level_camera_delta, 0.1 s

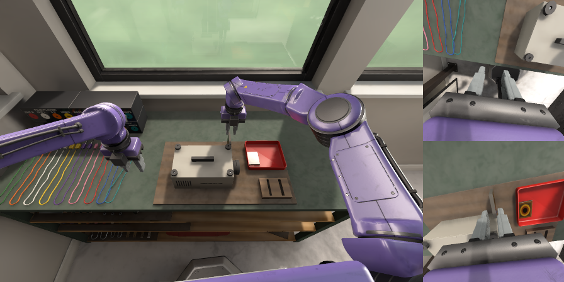R 85 586 523, 0 100 0, 100 0 1, 21. L -251 508 297, 0 100 0, 100 0 -1, 38. Base. Head -6 52. Camera 727, 0 78 62, 100 0 0

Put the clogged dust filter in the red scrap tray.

R499520500500500500500 L500500500500500500500
